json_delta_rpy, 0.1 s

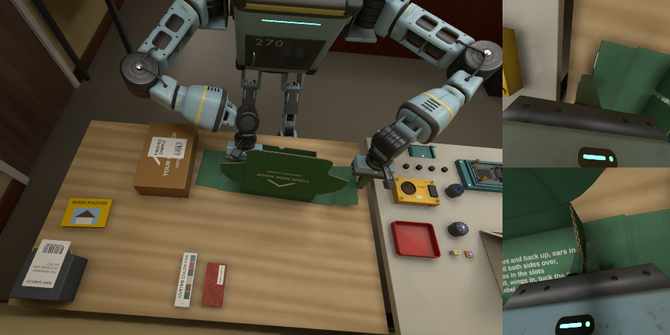R 506 -115 18, 49 -3 -87, -6 -100 0, 2. L 517 280 36, 14 0 -99, -9 -100 -1, 0. Base. Camera 893 -110 805, -48 3 -88, -4 100 5

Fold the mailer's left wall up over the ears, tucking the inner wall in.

{"right": {"grip": 0.00}, "left": {"position": {"x": -0.8, "y": -6.5, "z": 10.2}, "rotation": {"roll": -0.3, "pitch": -3.4, "yaw": 0.0}}}
